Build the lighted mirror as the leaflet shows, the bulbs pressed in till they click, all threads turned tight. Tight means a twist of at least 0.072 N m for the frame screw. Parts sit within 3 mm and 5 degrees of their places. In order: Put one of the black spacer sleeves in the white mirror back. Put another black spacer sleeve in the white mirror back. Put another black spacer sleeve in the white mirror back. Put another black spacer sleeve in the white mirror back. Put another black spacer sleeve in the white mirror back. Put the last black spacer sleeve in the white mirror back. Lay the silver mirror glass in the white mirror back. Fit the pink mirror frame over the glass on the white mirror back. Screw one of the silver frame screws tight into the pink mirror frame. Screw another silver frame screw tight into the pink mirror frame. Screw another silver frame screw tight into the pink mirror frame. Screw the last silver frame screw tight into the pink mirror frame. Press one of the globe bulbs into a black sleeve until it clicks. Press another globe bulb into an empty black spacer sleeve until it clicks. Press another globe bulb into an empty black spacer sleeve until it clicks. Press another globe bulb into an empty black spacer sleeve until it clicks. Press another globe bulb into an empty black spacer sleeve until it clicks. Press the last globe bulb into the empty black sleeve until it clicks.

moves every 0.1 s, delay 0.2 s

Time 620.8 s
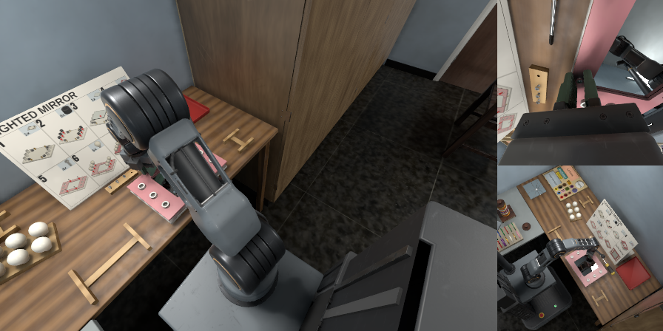C553 R411657364500600500600500498015e459555318 E445553

R500500500500438500500
R500500500500437501500
R500500500500437501500
R500500500500438500500
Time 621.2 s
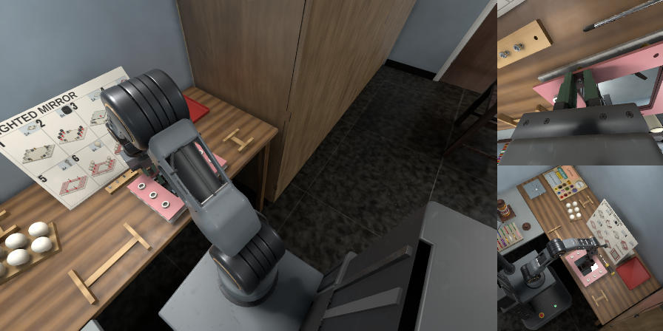C553 R411657364500600500565500576015e459555318 E445553

R500500500500439500500
R500500500500438501500
R500500500500438501500
R500500500501438500500
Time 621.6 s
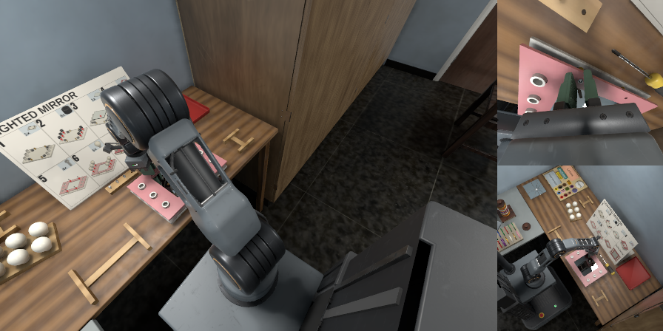C553 R411657364500600500481500598015e459555318 E445553

R500500500501437500500
R500500500500438500500
R500500500500438500500
R500500500500439501500
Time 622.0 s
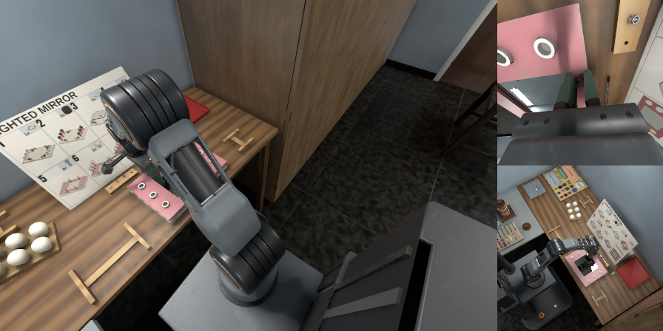C553 R411657364500600501411500546015e459555318 E445553

R500500500500440501485
R500499500500449500500
R500500500500461500500
R500500500500478500500
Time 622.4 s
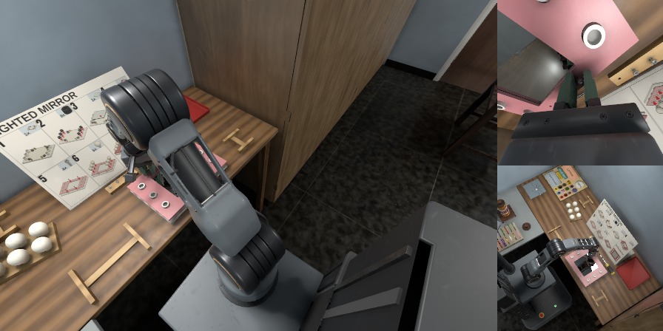C553 R411657364499600500407500464015e459555318 E445553

hold
hold
hold
hold
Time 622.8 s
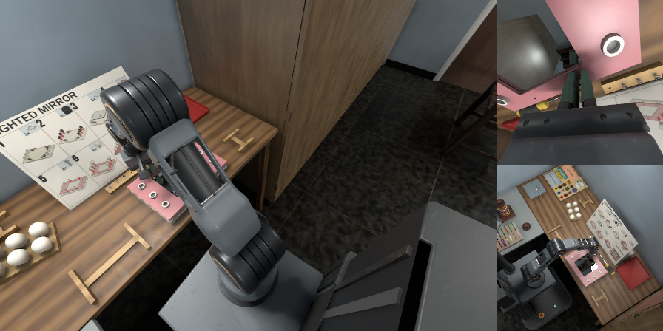C553 R411657364500600500420500440007e459555318 E445553

hold
R500500500500517500500
R500500500500536500500
R500500500500550500500
R500500500500557500500
R500500500500561500500
